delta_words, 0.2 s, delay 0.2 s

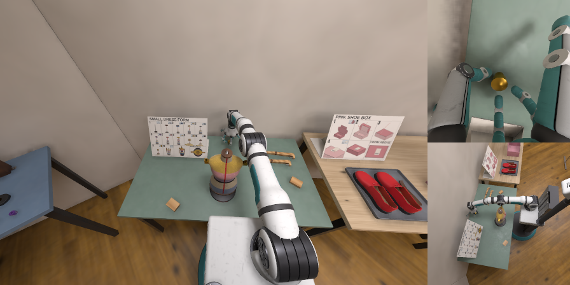R 133 854 763, 0 100 0, -63 0 -78, 52, tips 0 -34 146, 113 -37 129, 20 27 146, -20 28 146, -113 -37 129. Base. Camera 897, 0 76 65, 100 0 0

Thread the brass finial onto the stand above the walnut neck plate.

R down 13 tipaway 0 open 1i500500500m500500500r500500500l500500500 B500500500
